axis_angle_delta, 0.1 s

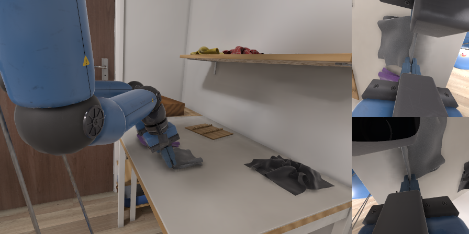R 396 83 28, 40 0 -92, 92 0 40, 6. L 396 189 30, 37 -28 -89, -92 1 -39, 6. Base. Camera 134 -460 336, 43 87 -25, 90 -42 8

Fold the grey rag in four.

right position: 0.0 0.0 0.0; rotation: -0.04 1.00 -0.02 0.4; gripper: 2.1
left position: -0.2 0.0 0.1; rotation: 0.03 -1.00 0.00 0.7; gripper: 1.6
base: 0.0 0.0 0.0
